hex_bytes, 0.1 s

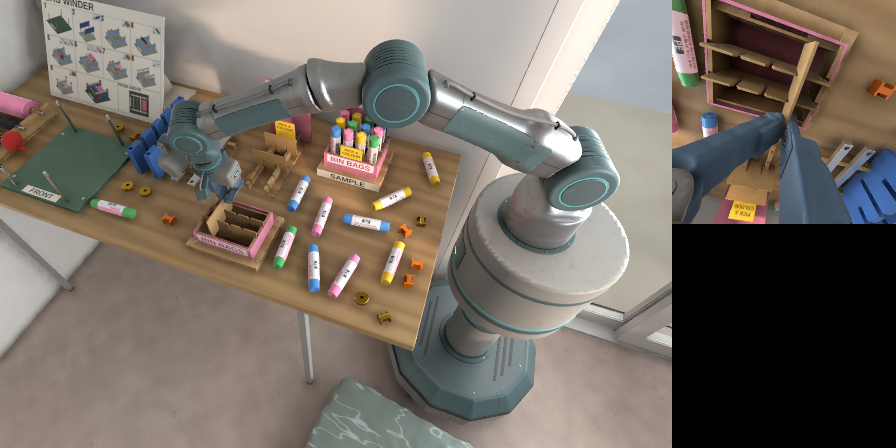R -245 742 624, 4 98 17, -94 -2 33, 2. Base. Camera 827, 2 80 59, 100 -2 0

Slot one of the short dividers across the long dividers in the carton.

803806814800800800FFF800800800
